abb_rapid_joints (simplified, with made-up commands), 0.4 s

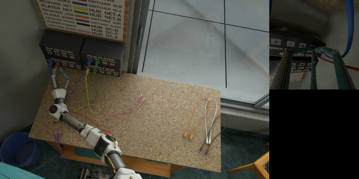R joints 40 -19 -69 52 109 46 -157, 713 336 175, 95 31 8, -32 93 19, 9, tips 0 -15 200, 5 4 198, -11 2 201. Torso joints 453. Base. Camera 25 -122 1419, 45 -3 -89, 11 -99 8
MoveAbsJ [40.0,-18.6,-68.7,51.8,109.3,46.4,-157.3], v10, fine, tool0;
g_MoveTo 8.9;
Set_thumb [0.0,-15.0,199.6];
Set_index [5.4,4.1,198.0];
Set_middle [-10.5,2.5,200.8];
Set_torso [453.2];
Set_base [0.0,0.0,0.0];

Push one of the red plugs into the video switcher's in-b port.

MoveAbsJ [40.1,-19.0,-68.5,50.9,109.2,46.3,-157.0], v10, fine, tool0;
g_MoveTo 0.0;
Set_thumb [0.0,-14.9,199.6];
Set_index [-1.8,4.3,198.2];
Set_middle [7.3,5.0,194.5];
Set_base [0.1,-0.1,0.0];
